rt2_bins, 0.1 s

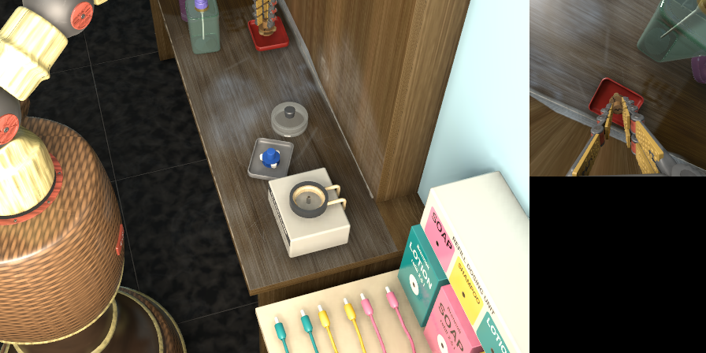R 477 687 61, 0 0 -100, -74 68 0, 18. Base. Camera 529 -766 1319, -3 60 -80, 100 3 -1

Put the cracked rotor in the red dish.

0 128 128 125 128 128 128 255 128 128 128
